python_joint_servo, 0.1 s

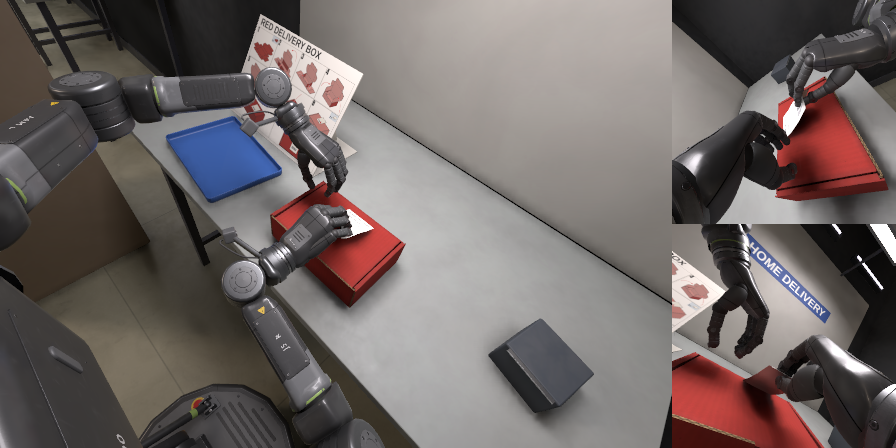R joints 42 1 -76 99 -54 -86 76, 501 88 137, 85 -3 -53, 52 -3 85, 0, tips 15 43 123, 21 53 125, 4 55 125, -12 50 121, -27 52 109. L joints 81 47 -77 78 117 -62 -53, 547 184 132, 4 -15 -99, -26 95 -16, 29, tips 15 -24 124, 21 -69 125, 4 -69 125, -13 -70 121, -28 -72 110. Torso joints 298. Base. Camera 176 -159 635, 50 38 -78, 71 -70 11
right.servo_j([0.734, 0.025, -1.326, 1.725, -0.941, -1.494, 1.334])
right.gripper.move(0.000)
right.move_thumb(0.015, 0.043, 0.123)
right.move_index(0.021, 0.053, 0.125)
right.move_middle(0.004, 0.055, 0.125)
right.move_ring(-0.012, 0.050, 0.121)
right.move_little(-0.027, 0.052, 0.109)
left.servo_j([1.414, 0.823, -1.348, 1.369, 2.037, -1.078, -0.925])
left.gripper.move(0.029)
left.move_thumb(0.015, -0.024, 0.124)
left.move_index(0.021, -0.069, 0.125)
left.move_middle(0.004, -0.069, 0.125)
left.move_ring(-0.013, -0.070, 0.121)
left.move_little(-0.028, -0.072, 0.110)
torso.move(0.298)
base.move(0.000, 0.000, 0.000)

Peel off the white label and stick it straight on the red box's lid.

right.servo_j([0.702, 0.032, -1.344, 1.725, -0.944, -1.505, 1.349])
right.move_thumb(0.016, 0.053, 0.120)
right.move_index(0.020, 0.044, 0.121)
right.move_middle(0.005, 0.050, 0.123)
left.servo_j([1.423, 0.787, -1.363, 1.369, 2.011, -1.079, -0.899])
left.gripper.move(0.030)
left.move_middle(0.003, -0.070, 0.125)
left.move_little(-0.028, -0.073, 0.110)
